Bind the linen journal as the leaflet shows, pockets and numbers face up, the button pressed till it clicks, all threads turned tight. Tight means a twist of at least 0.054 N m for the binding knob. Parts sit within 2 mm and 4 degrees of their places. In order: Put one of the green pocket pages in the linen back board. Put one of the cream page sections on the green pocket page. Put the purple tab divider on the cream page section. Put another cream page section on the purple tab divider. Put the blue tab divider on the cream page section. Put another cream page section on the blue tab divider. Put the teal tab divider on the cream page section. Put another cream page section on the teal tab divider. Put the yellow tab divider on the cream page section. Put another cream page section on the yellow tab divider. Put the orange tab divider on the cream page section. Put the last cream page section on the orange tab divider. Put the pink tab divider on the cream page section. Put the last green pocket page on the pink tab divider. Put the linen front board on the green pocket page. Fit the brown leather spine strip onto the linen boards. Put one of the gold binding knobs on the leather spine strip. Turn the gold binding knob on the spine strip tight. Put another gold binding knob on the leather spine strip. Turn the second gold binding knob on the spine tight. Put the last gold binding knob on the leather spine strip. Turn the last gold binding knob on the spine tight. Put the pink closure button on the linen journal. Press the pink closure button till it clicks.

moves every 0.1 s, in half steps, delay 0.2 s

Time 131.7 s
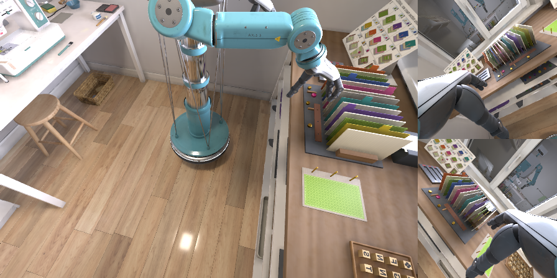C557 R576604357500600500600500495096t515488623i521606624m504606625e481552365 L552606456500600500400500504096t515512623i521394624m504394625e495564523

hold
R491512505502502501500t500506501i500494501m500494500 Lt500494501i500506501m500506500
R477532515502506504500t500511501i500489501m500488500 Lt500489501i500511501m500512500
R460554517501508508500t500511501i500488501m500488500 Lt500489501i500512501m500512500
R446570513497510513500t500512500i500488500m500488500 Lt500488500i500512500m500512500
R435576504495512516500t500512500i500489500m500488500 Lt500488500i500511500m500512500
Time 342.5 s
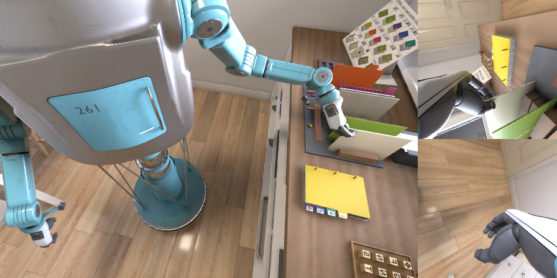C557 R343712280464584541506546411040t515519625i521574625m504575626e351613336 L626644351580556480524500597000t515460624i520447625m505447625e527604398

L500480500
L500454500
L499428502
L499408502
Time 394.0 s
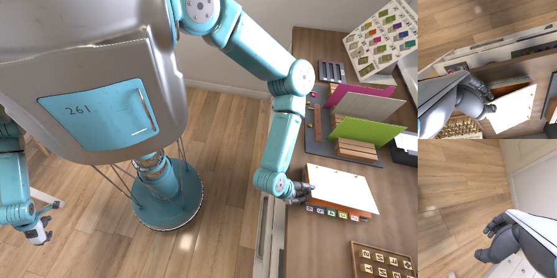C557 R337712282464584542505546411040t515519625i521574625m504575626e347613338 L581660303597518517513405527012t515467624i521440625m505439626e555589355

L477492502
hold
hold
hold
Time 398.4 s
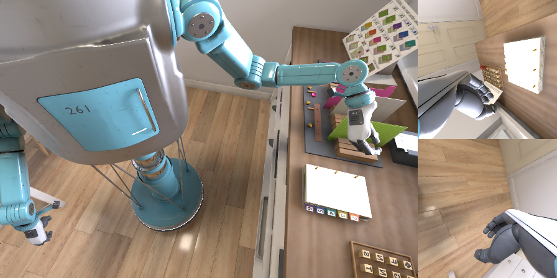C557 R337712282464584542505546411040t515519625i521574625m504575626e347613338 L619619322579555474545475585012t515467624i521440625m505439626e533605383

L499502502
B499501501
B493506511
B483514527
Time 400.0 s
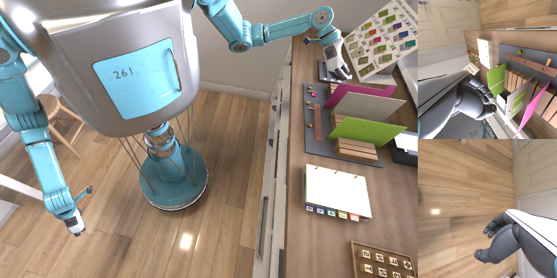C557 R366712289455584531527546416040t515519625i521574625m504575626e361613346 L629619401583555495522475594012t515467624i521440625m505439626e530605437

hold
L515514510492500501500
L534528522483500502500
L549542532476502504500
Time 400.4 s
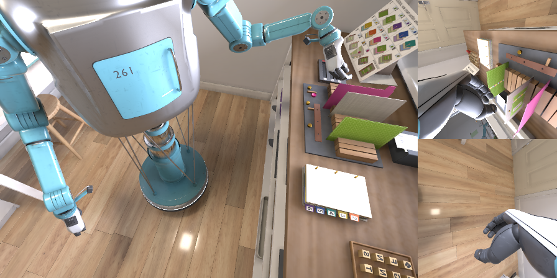C557 R366712289455584531527546415040t515519625i521574625m504575626e361613346 L629620401583555495522475594012t515467624i521440625m505439626e530605437

L556550536472502506500
L550548528475500505500
L534536518483500505500
L516520508493500502500
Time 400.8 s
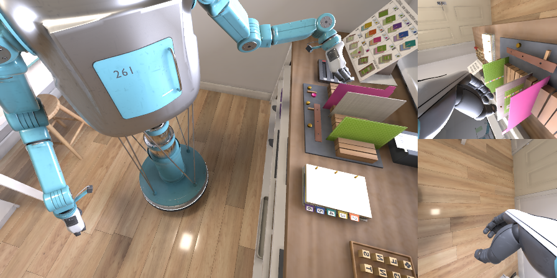C557 R366712289455584531527546415040t515519625i521574625m504575626e361613346 L639629407581556483524494597012t515467624i521440625m505439626e537602434

L503506503497500500500
hold
hold
hold
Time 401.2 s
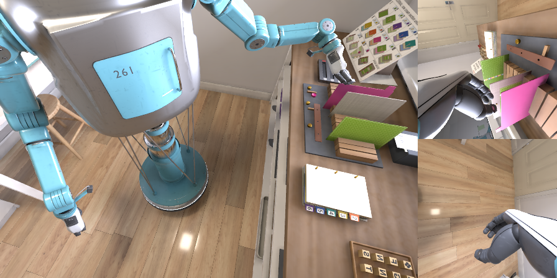C557 R366712289455584531527546415040t515519625i521574625m504575626e361613346 L643633409580556480524500597012t515467624i521440625m505439626e543599432

hold
hold
L500500497
hold
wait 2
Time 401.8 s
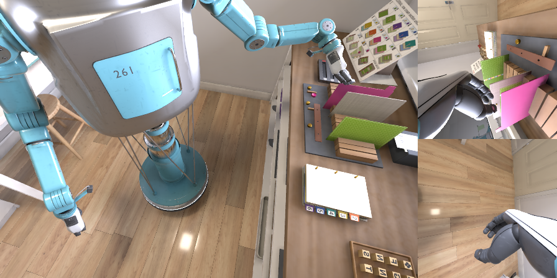C557 R366712289455584531527546415040t515519625i521574625m504575626e361613346 L642633408580556480524500597012t515467624i521440625m505439626e543599432

L492518506
L488536511497500500500
L491540508
L497532503
L500528500
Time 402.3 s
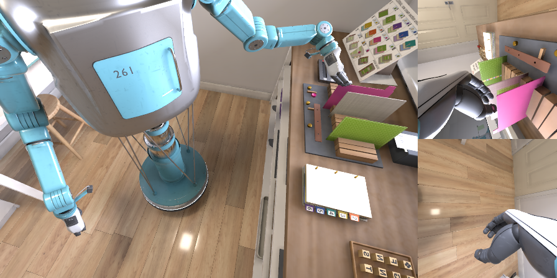C557 R366712289455584531527546415040t515519625i521574625m504575626e361613346 L641638410580556479524501597012t515467624i521440625m505439626e542600431

L500524500
L500516500
hold
L500500500
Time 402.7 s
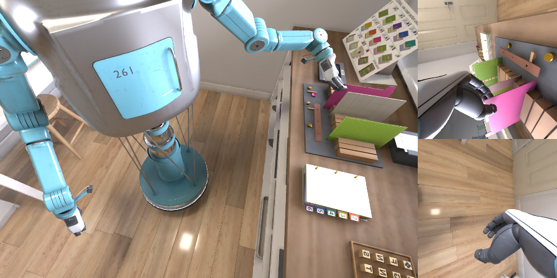C557 R366712289455584531527546415040t515519625i521574625m504575626e361613346 L641643410580556479524501597012t515467624i521440625m505439626e543600430

Lt500498500i500503500m500503500
Lt500496500i500505500m500505500
Li500505500m500505500
Lt500496501i500505500m500506500
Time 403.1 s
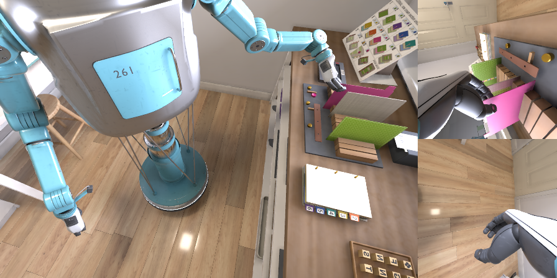C557 R366712289455584531527546415040t515519625i521574625m504575626e361613346 L641644410580556479524501597008t515465624i521442625m505442626e543600430

Lt500497501i500505500m500506500
Lt500496500i500505500
Lt500498499i500502499m500502499
Lt501492496i499506497m500503497
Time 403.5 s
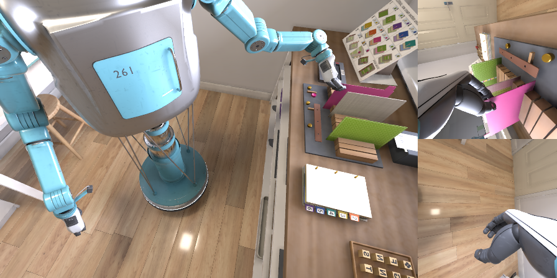C557 R366712289455584531527546415040t515519625i521574625m504575626e361613346 L641644410580556479524501597000t515462625i521446626m505447626e543600430

Lt502482493i499511494m500506496
Lt503475489i498517492m500509495
Lt503477490
L499496502
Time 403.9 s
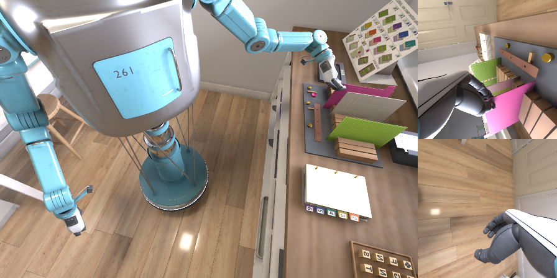C557 R366712289455584531527546415040t515519625i521574625m504575626e361613346 L641644410580556479524501597000t515459624i522448625m504447625e543600430

L497482503t501477489
L497460503t500476489
L499428502500500500500
L499406502
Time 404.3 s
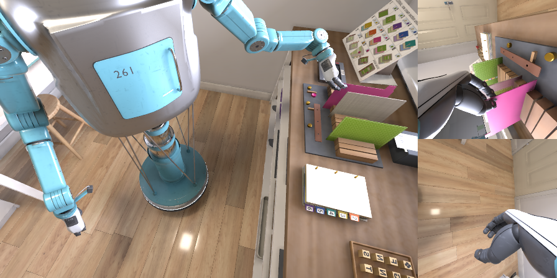C557 R366712289455584531527546415040t515519625i521574625m504575626e361613346 L641641410580556479524502597000t518459624i528449625m504449625e543600430

L499398502
L500394500
L500394500
L502394501i492515492m501510495
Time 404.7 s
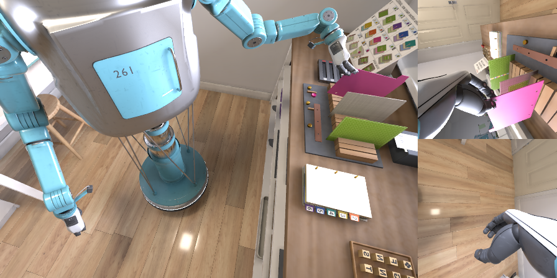C557 R366712289455584531527546415040t515519625i521574625m504575626e361613346 L641621410580556480524501597000t517460624i527450624m504447625e541599435

L505396504503500500500
L506404508507500498500
L496434512518498497500
L478470511529498496500
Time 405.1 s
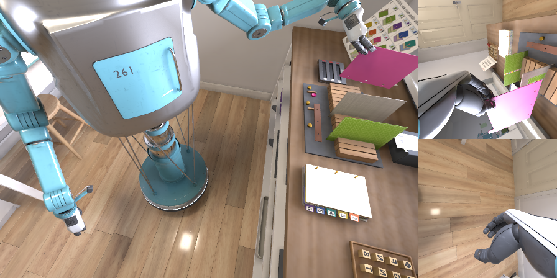C557 R366712289455584531527546415040t515519625i521574625m504575626e361613346 L641596411581556481524499597000t516459624i523449625m503448625e545590441

L450504498535498495500
L429528483536498493500
L418540474536498493500
L416542470536498493500
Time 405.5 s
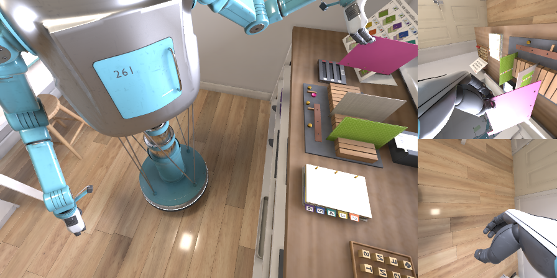C557 R366712289455584531527546415040t515519625i521574625m504575626e361613346 L632595411583556497521474594000t516459624i523449625m503448625e539592446

L417544469535496495500e444530511
L420546468535498495500e451524509
L421546467535498495500e457518511
L420546465535498495500e464512509
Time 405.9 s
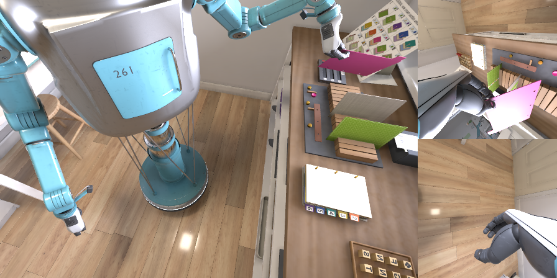C557 R366712289455584531527546415040t515519625i521574625m504575626e361613346 L614604405585551514517448584000t516459624i523449625m503448625e527599449

L418546467535498495500e471510504
L421548467535498495500e480508499
L420550465535496495500e489510494
L418550464535496495500e496514486
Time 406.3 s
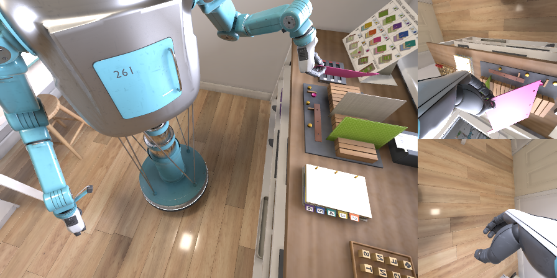C557 R366712289455584531527546415040t515519625i521574625m504575626e361613346 L596614399587541528513427567000t516459624i523449625m503448625e520601450

L417552463531498497500e495520478
L417552463525498497500e490526471
L418554461521498496500e482530465
L418554459515498497500
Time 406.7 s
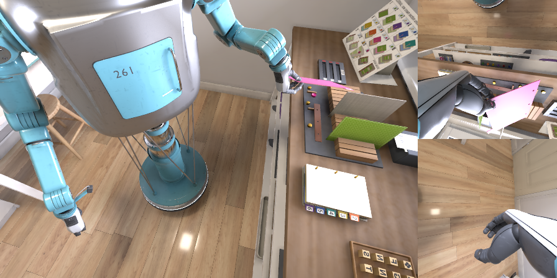C557 R366712289455584531527546415040t515519625i521574625m504575626e361613346 L581624392587532537510414551000t516459624i523449625m503448625e519604447

L418554459510500500500
L422552460
L437544467503500500500
L455532476t503476489m502511494
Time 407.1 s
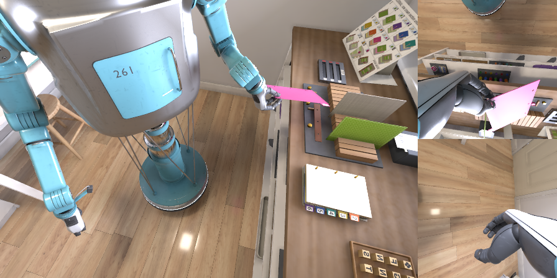C557 R366712289455584531527546415040t515519625i521574625m504575626e361613346 L563635383587526541508409542000t516459624i523449625m503448625e514611440

L476516485
Lm501510495
Lm499507496
hold
